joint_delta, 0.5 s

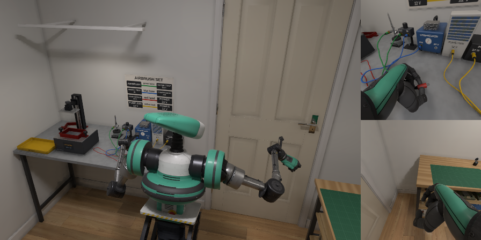R joints 18 68 5 94 25 -86 114, 519 -637 97, 49 -13 -86, -25 -97 0, 14, tips 17 27 106, 17 67 108, 7 44 74, -10 41 66, -22 40 59. L joints 6 28 30 119 38 -77 41, 500 419 45, 32 -41 -85, -76 -64 2, 2, tips 18 -34 107, 18 -56 109, 6 -45 63, -10 -43 56, -22 -42 51. Torso joints 172. Base. Camera -1055 -327 1097, 87 24 -42, 26 -96 0

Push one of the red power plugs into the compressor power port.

R500500500500500500500499t500500501i500501501m500500499r500500500l500500500 L611468372467233452725498t500492496i501508495m500500500r500500500l501500500 B500500500
